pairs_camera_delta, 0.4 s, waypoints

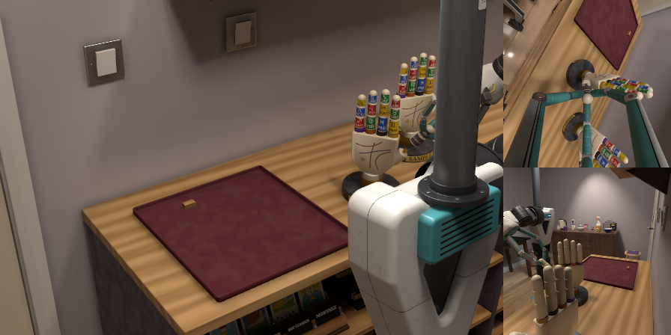R 395 -83 1526, -57 54 61, -42 -84 35, 16, tips 0 -14 198, 13 7 198, -14 7 198. Base. Camera 873, -1 -87 -49

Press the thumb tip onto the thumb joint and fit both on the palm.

position x=-17 y=+19 z=+12 rotation rx=+0.2 ry=+0.4 rz=-0.4 grip=-15 thumb thumb_x=+0 thumb_y=+14 thumb_z=-5 index index_x=-22 index_y=-11 index_z=-9 middle middle_x=+22 middle_y=-11 middle_z=-9 | base forward=+0 left=+0 turn_left=+0.0
